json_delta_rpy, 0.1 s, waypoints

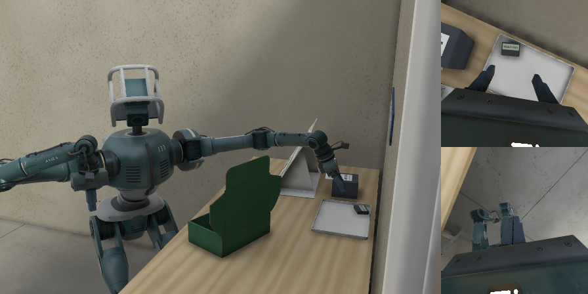R 301 -271 169, 1 0 -100, 0 -100 0, 0. L 514 651 128, 27 42 -87, 77 -64 -7, 80. Base. Camera 1664 -602 768, -82 50 -28, 52 85 -1

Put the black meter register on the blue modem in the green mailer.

{"right": {"position": {"x": 0.3, "y": -0.8, "z": 0.6}, "grip": 0.05}, "left": {"position": {"x": 23.8, "y": 49.6, "z": -14.3}, "rotation": {"roll": 2.3, "pitch": -4.9, "yaw": 4.4}}, "base": {"forward": 0.2, "left": -0.1, "turn_left": 0.0}}
